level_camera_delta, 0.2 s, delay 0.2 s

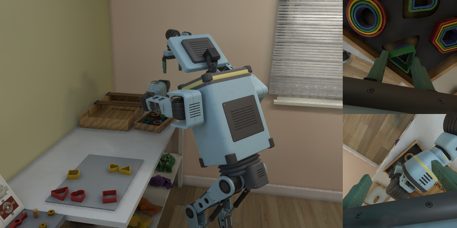R 10 430 1953, 0 100 0, -79 0 -62, 110. L -46 772 2095, 0 100 0, -14 0 99, 42. Base. Camera 841, 0 35 94, 100 -1 0

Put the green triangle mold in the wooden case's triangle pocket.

R500500500 L500514500500500500495
